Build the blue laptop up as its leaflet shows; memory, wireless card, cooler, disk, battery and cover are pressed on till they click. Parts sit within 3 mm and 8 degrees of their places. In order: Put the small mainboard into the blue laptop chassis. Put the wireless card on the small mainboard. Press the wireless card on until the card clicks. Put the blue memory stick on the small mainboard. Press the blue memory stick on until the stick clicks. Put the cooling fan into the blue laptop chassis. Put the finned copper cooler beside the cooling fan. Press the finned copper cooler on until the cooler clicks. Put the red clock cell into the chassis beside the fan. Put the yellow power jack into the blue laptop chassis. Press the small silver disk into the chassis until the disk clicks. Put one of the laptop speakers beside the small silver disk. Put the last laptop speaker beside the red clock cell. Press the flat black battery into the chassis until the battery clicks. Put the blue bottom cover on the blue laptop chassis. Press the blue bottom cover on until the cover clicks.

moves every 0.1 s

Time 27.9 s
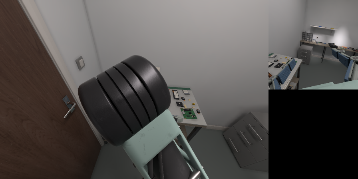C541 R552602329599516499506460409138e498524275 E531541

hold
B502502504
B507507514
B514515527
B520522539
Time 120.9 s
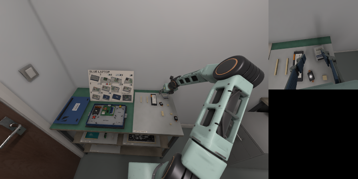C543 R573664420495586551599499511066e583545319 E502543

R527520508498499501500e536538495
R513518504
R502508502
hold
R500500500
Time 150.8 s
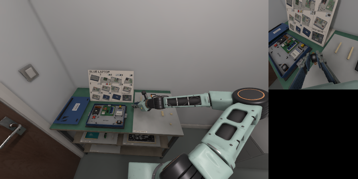C543 R498661379447569549568499574023e606570309 E502543

R448500485500487500500e475501530
R448500485500488500500
R447500483500488501500
R446500483500487501500
R448500485500487500500
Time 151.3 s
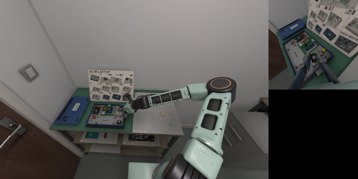C543 R469661370437569535548500588023e590570326 E502543

R447499484499487500500e458495527
R448500484500488500500e458494524
R448500484500488500500e453493522
R447500484500487500500e450490519
R448500484500487500500e447488515
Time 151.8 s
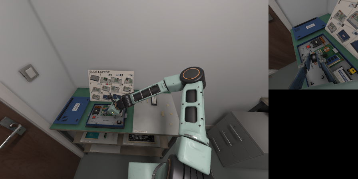C543 R440661361431570519526500597023e565566338 E502543

R448501484500487500500
R447504484500488500500
R452509486500489500500
R464516489500491500500
R480521494
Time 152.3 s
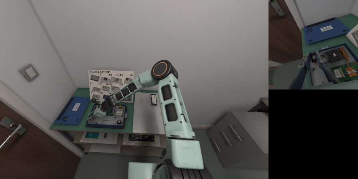C543 R416666353429570504506500600023e534560342 E502543

R492515498500498500500
hold
R501500500500500500500
hold
R501500500
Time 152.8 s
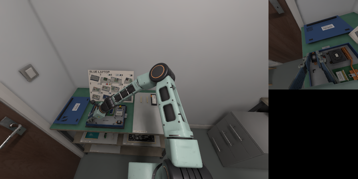C543 R415669353428570504505500600023e532564343 E502543

R499501499
R500506500
R501510501
R501510501
R500508500501501500500
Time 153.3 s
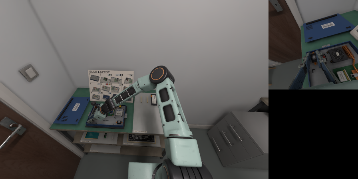C543 R415673353428570504505500600023e533568344 E502543

R500506500
R500506500500500500500
R500504500
hold
hold
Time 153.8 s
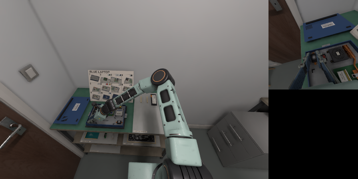C543 R414674353428569504506500600023e534572345 E502543

R500501500500500499510
R500500501500500499506
R500499501
hold
hold
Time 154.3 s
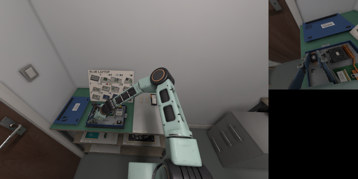C543 R415674354428570504506500600029e534571345 E502543

hold
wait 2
R500493500
R502484501500501500500
R512475505500504500500
R525471511500508500500
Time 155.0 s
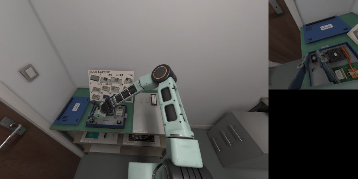C543 R417667355429570507509499600029e537565343 E502543

R538479515500513500500
R546488519500516501535
R550495521500517501500
R550498521500518501500
R549500521500518500500e550522486
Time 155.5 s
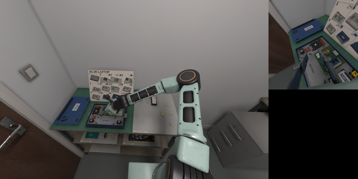C543 R441661365433569527537499593053e566572340 E502543

R550500522500518500500
R551501521500517500500
R550501520500517500500
R551500521500518500500e535513479
R551500521500518500500
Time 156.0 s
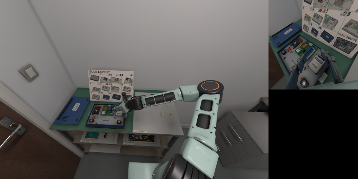C543 R469660376445569547565500576064e588579329 E502543

R551500521500518500500
R551501521500518500500
R551501521500518500500e522507480
R552501521500518500500e521507480
R551500521501517500500e516506482
